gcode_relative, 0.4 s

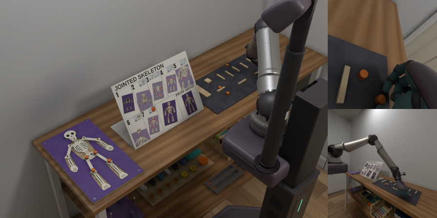R 428 -501 9, 0 0 -100, -37 -93 0, 13, tips 17 27 106, 18 66 108, 7 44 74, -10 40 66, -22 39 60. Base. Camera -560 1057 1364, 57 -49 -66, -65 -76 0

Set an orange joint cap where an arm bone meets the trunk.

G91 G1 X0.0 Y0.0 Z0.0 A0.0 B0.0 C0.0 S6.2
M100 (thumb) 0.1 3.8 0.0
M100 (index) 0.0 -5.5 -0.1
